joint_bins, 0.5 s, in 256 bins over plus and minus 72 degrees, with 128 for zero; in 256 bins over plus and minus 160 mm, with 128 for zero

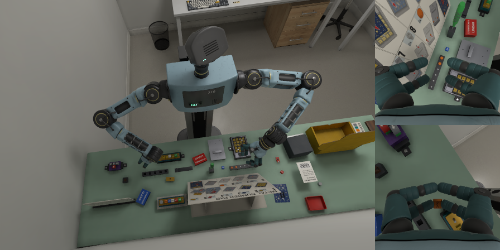R joints 41 76 -79 126 57 -100 -92, 256 -377 881, -27 -44 -86, -84 54 -1, 0, tips 19 -6 108, 19 7 108, -19 14 109, -19 -14 109. L joints 52 85 -72 131 -84 43 -125, 382 184 988, 20 -58 -79, -94 -33 0, 29, tips 19 22 109, 19 -23 109, -19 -22 109, -19 23 109. Torso joints 773. Base. Camera 677 -94 2055, -46 0 -89, 12 99 -6

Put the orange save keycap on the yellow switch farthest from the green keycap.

126 126 139 114 158 132 167 0 128 128 128 128 128 128 128 128 128 128 128 128 128 128 128 128 128 128 128 66 128 128 128 128 128 128 128 128 128 128 128 128 128 128 128 128
